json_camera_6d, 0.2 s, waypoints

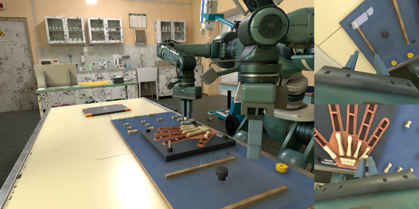R 121 45 840, 4 98 21, -72 -12 68, 11. L 181 78 387, 4 98 21, 41 -20 89, 46. Base. Camera 1034, -4 -98 -21
{"right": {"position": [0.121, 0.045, 0.840], "rotation": [-0.691, 0.179, -0.700, -0.721, -0.117, 0.683], "gripper": 0.011}, "left": {"position": [0.181, 0.078, 0.387], "rotation": [-0.910, -0.052, 0.412, 0.413, -0.205, 0.887], "gripper": 0.046}, "base": [0.000, 0.000, 0.000]}

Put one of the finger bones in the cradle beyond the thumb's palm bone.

{"right": {"position": [0.134, 0.057, 0.781], "rotation": [-0.605, 0.191, -0.773, -0.795, -0.096, 0.599], "gripper": 0.008}, "left": {"position": [0.181, 0.079, 0.387], "rotation": [-0.910, -0.051, 0.412, 0.413, -0.206, 0.887], "gripper": 0.046}, "base": [0.000, 0.000, 0.000]}
